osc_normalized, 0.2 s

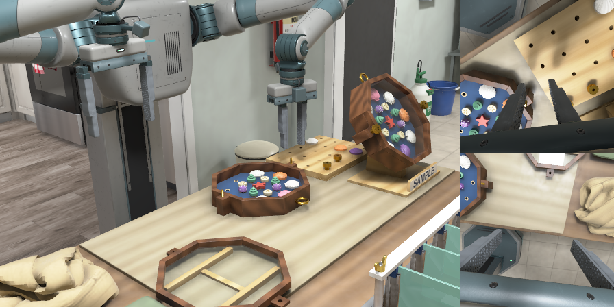R 463 -380 266, 0 0 -100, 0 -100 0, 128. L 524 117 97, 1 0 -100, 36 93 0, 42. Base. Camera 1359 -962 566, -66 66 -34, 72 69 -5

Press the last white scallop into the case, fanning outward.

[0.000, 0.000, 0.000, 0.000, 0.000, 0.000, -1.00, -0.103, 0.287, 0.004, -0.004, 0.003, 0.132, 0.34, 0.000, 0.000, 0.000]
